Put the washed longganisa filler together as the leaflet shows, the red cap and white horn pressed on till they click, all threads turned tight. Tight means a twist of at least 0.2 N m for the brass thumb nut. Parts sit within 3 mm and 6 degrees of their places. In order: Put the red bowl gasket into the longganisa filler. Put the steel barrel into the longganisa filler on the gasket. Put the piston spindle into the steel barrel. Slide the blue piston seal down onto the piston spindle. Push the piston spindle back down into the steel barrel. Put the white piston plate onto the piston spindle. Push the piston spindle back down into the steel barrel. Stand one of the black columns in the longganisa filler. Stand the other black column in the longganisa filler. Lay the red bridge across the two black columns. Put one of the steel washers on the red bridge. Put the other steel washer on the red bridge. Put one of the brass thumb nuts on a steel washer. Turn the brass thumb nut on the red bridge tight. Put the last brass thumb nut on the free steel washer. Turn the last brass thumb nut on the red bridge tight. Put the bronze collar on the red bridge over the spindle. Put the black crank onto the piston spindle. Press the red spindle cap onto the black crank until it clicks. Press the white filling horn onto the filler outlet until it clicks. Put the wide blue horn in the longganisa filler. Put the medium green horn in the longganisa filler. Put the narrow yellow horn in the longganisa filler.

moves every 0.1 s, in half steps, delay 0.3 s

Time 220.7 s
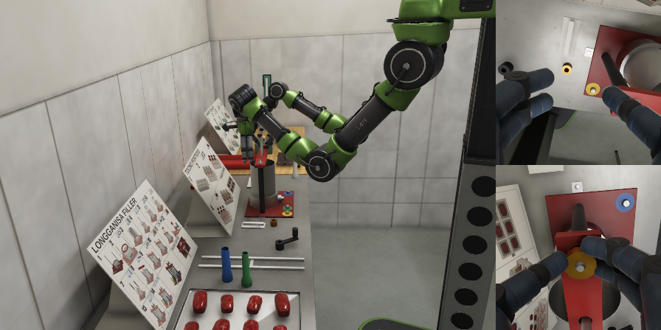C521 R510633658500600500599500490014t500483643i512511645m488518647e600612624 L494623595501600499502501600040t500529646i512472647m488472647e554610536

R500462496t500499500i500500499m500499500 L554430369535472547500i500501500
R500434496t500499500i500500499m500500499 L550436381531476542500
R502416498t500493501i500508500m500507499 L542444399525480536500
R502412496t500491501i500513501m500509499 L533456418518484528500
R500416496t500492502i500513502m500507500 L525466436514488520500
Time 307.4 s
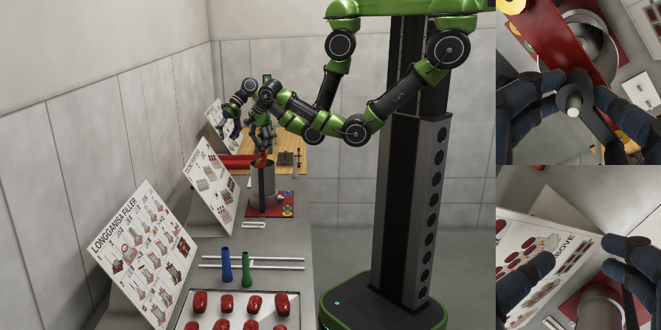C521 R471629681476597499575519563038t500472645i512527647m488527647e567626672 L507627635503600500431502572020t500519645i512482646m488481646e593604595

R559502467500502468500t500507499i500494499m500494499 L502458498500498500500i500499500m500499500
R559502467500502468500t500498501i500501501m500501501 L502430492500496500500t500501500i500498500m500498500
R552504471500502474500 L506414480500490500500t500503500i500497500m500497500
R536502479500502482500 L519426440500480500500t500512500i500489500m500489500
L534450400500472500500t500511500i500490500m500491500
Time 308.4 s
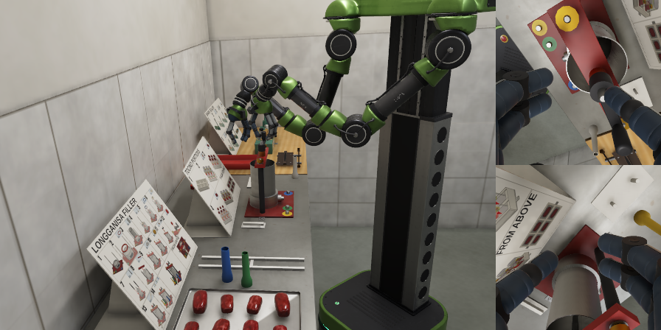C521 R484631673500600500578500562033t500474646i512525647m488525647e566626670 L511612620502600501420501561045t500532645i512470647m488469647e594606589

L552504347498468498500
L552504345498468498500
L552504345498468498500
L552504345500470500500
L552504347500472500500
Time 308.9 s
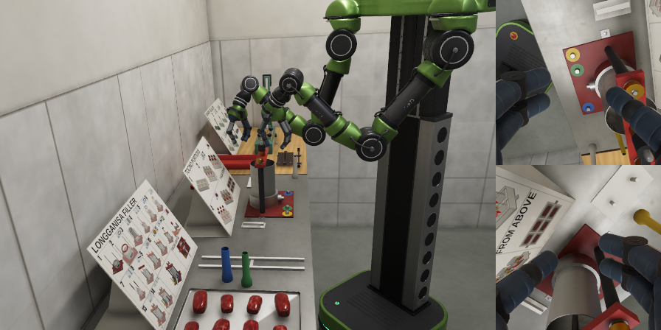C521 R484631673500600500578500562034t500474646i512525647m488525647e566626670 L520613593502600501410502543046t500532645i512469647m488469647e600613578

L550502353500474500500
L548502363498474500500
L542502381498478500500
L536502399498482500500
L529500418498488500500
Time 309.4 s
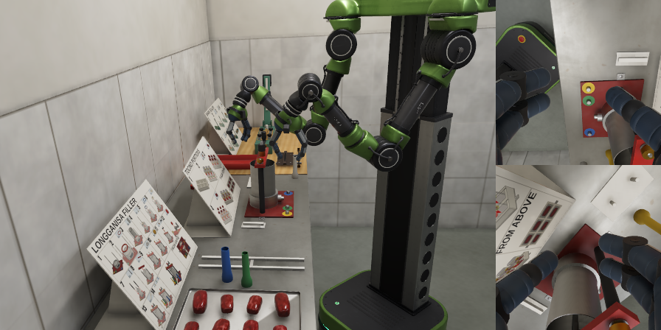C521 R484631673500600500578500562034t500474646i512525647m488525647e566626670 L530614562502600502403502524046t500532645i512469647m488469647e608617567

L523498434498490498500
L517498458
L510498478500496500500
hold
L504500498
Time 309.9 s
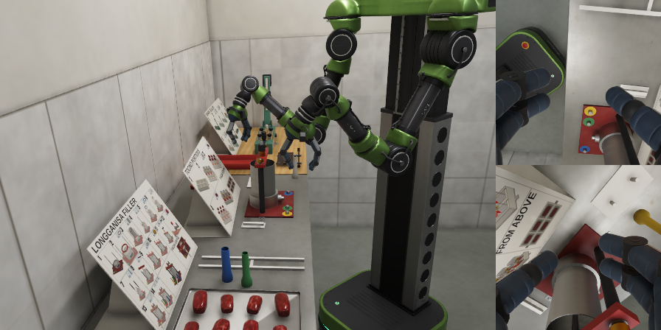C521 R484631673500600500578500562034t500474646i512525647m488525647e566626670 L536614543502600502401502512046t500532645i512469647m488469647e611618559

hold
hold
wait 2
R504508500e498508500 L502508498e498508500
R504522500e498524500 L502524500e498524500
R504542500e500542500 L502544500e500542500
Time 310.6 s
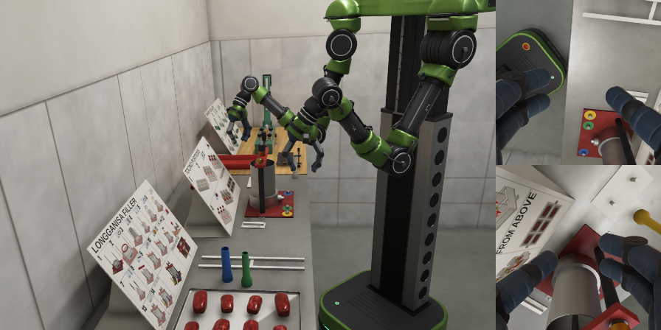C521 R484631673500600500578500562034t500474646i512525647m488525647e566626670 L537614540502600502401502511046t500532645i512469647m488469647e612618558

R502558500e502554498 L504560500e502554502
R502566500e502558498 L502564500e504560502
R502566500e502558498 L504564498e504560500
R504560500e500558500 L504560498e500558500
R504556500e498558500 L504558500e498558500
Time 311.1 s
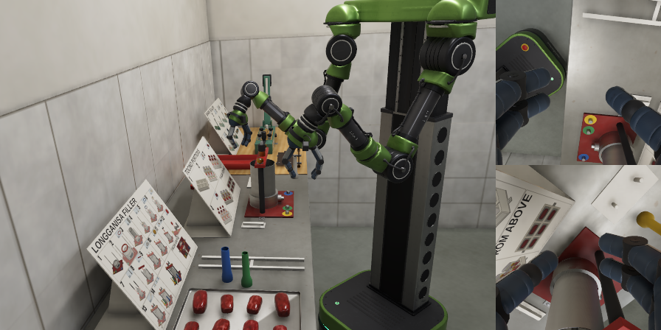C521 R484638673500600500578500562034t500474646i512525647m488525647e567631670 L537621540502600502401502511046t500532645i512469647m488469647e612623558

R504546498e492556502 L504548500e492554498
R502532498e490544502 L502532500e490542496
hold
R502504500
hold
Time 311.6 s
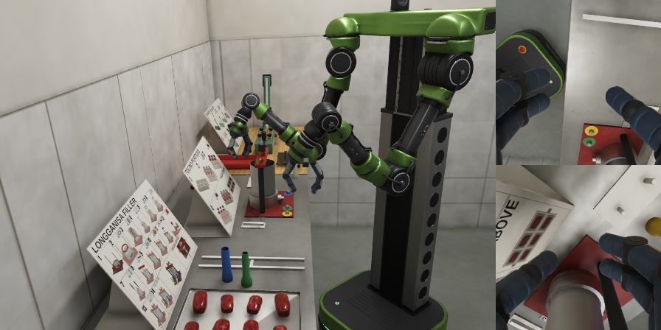C521 R484649673500600500578500562034t500474646i512525647m488525647e567643670 L537633540502600502401502511046t500532645i512469647m488469647e612635559

hold
R502506520
R495514542
R471526572
R443536591
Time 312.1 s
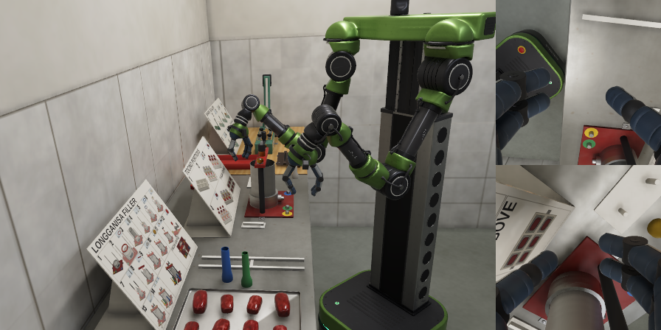C521 R484651673500600500578500562034t500474646i512525647m488525647e566646670 L537634540502600502401502511046t500532645i512469647m488469647e611638558

R411546597
R389554588
R371558568
R361560546
R354558522
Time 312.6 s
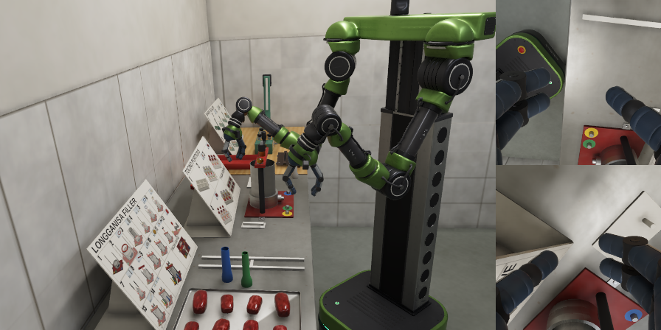C521 R475657688501600500578500562034t500474646i512525647m488525647e561644675 L537634540502600502401502511046t500532645i512469647m488469647e611638558

R352554498
R356546474
R365536456
R387524446
R411518445500498504500
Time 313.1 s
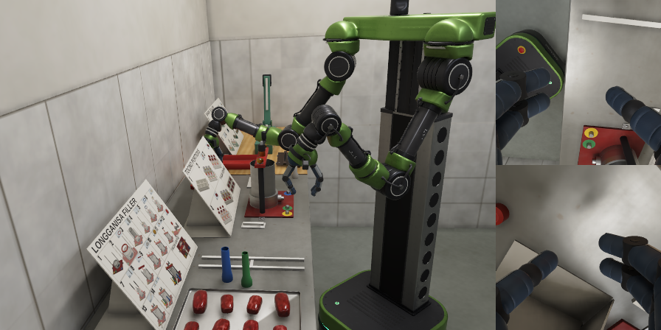C521 R447669695502600500578499562034t500474646i512525647m488525647e542634681 L537634540502600502401502511046t500532645i512469647m488469647e611638558

R443524457
R468532472
R486528486500500502500
R496516494
hold
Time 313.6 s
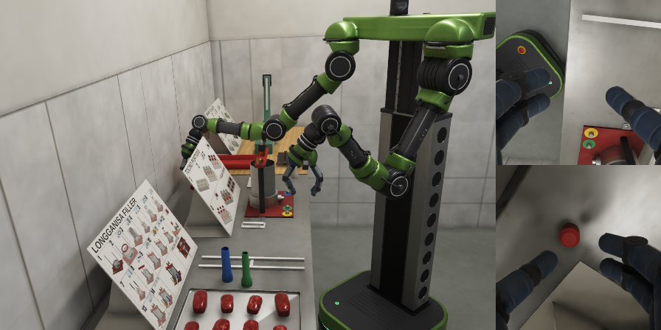C521 R427675686501600500578499563034t500474646i512525647m488525647e526621679 L537634540502600502401502511046t500532645i512469647m488469647e612638558

hold
hold
hold
hold
R502512498
R502526498
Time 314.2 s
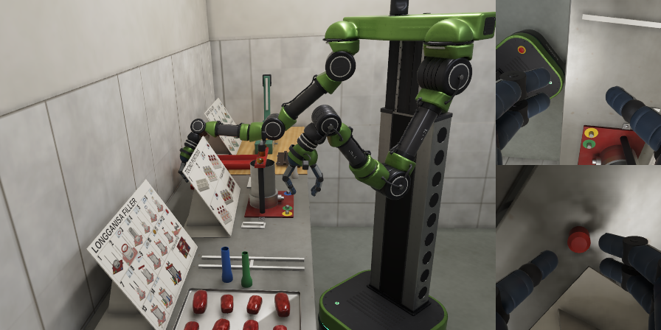C521 R426678685500600500578500562034t500474646i512525647m488525647e524620679 L537634540502600502401502511046t500532645i512469647m488469647e612638558

R502538498
R502544498
R502540498
R504534498
R504520500
hold
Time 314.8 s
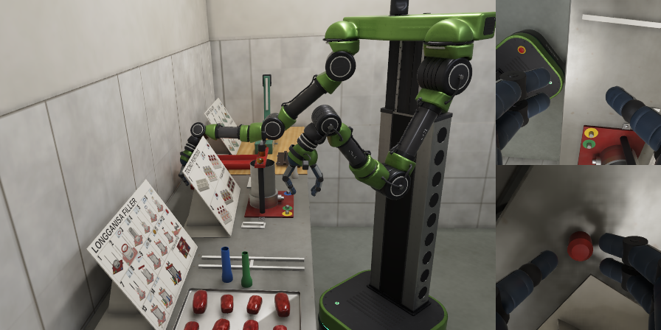C521 R425684684500600500578500562034t500474646i512525647m488525647e524619679 L537634540502600502401502511046t500532645i512469647m488469647e612638558

hold
Rt500505500i500495500m500495500
Ri500494500m500494500
Rt500506500i500494500
Rt500506500i500494500m500494500
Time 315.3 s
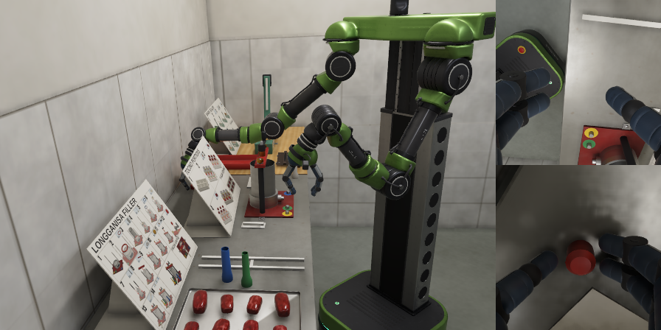C521 R426688684500600500578500562034t500474646i512525647m488525647e523619679 L537634540502600502401502511046t500532645i512469647m488469647e612638558

Rt500506500i500494500m500494500
Rt500506500i500494500m500494500
Rt500506500i500494500m500494500
Rt500503499i500497499m500497499
Rt500507497i500495497m500494497
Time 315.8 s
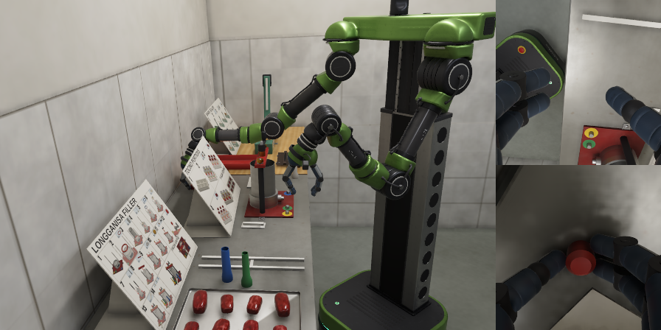C521 R425688685500600500578500562017t500483646i512517647m488517647e523619679 L537634540502600502401502511046t500532645i512469647m488469647e612638558

Rt500511495i500492496m500492496
Rt500511495i500491496m500491496
R502490500t500511496i500491497m500491497
R502484500
R504478500t500510496
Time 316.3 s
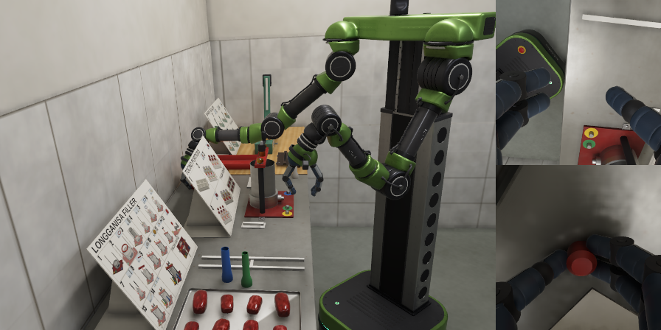C521 R426688684500600500578500562013t500485645i512515647m488515647e523619679 L537634540502600502401502511046t500532645i512469647m488469647e612638558

R504476498m500490497
hold
hold
hold
hold
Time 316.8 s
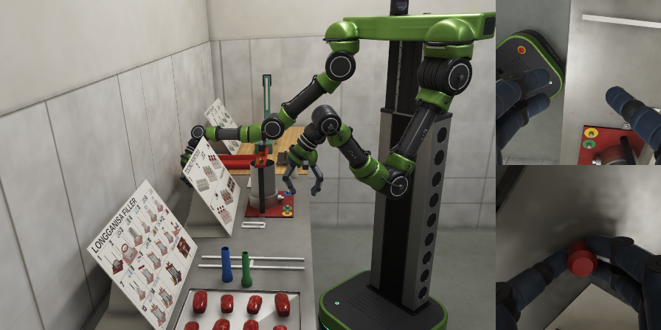C521 R425686685500600500578500562013t500485645i512515647m488515647e524619679 L537634540502600502401502511046t500532645i512469647m488469647e612638558

hold
hold
hold
R504494500
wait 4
R504474500 L524498488498496502500
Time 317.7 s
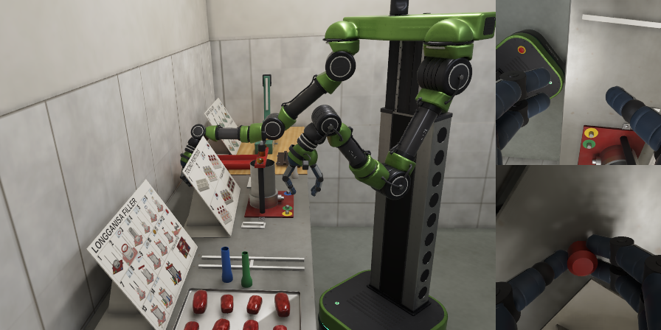C521 R426685684500600500578500562013t500485645i512515647m488515647e524620679 L537634540502600502401502511046t500532645i512469647m488469647e612638558

R506446502 L546498475496492504500
R508402504 L583498453492484510500
R512368504 L611500438490476514500
R512342502 L629498428488470518500
R512332498 L631498428486468518500
R510328492 L617498436488472516500
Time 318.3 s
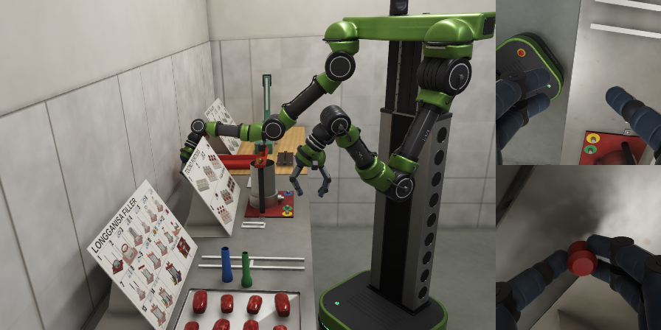C521 R426676685500600500578500563013t500485645i512515647m488515647e525621679 L544634535499600499400499506046t500532645i512469647m488469647e616640558

R508328486 L599500445490476512500
R508328476 L579500455492482510500
R506328468 L565500465494486506500
R507330456 L544500477
R509334444
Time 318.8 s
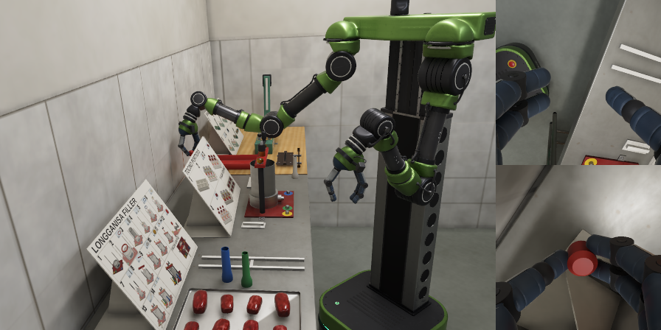C521 R428643684500600500578500562013t500485645i512515647m488515647e522618679 L567634522489599491402488487046t500532645i512469647m488469647e635647561

R509340430500498500500
R509348418500494500500
R509358402500488500500
R512368388500484500500
R514384374500478498500
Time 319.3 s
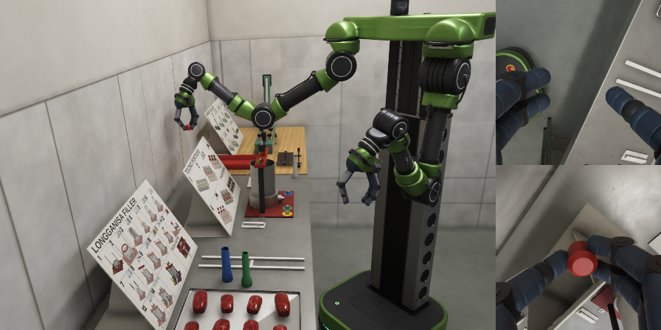C521 R429608672500600500577500563013t500485645i512515647m488515647e511604675 L573634519487598488403485483046t500532645i512469647m488469647e640648563

R518398362502474498500
R522418350502472498500
R528434342500470500500
R532454336500468500500
R538470335500464500500
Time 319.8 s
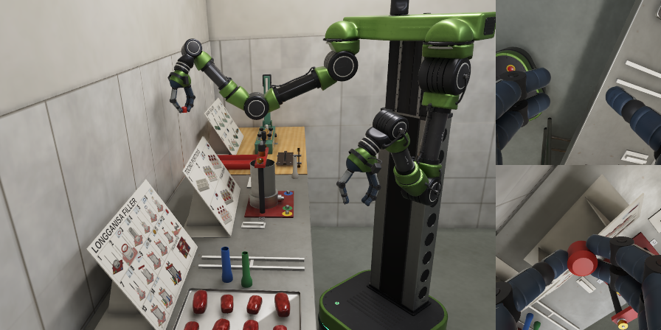C521 R431586648500600501568499574013t500485645i512515647m488515647e504591662 L573634519487598488403485483046t500532645i512469647m488469647e640648563

R544484335500464500500
R550494335500462500500
R556504337500464500500
R560512339502462500500
R566520341502464498500
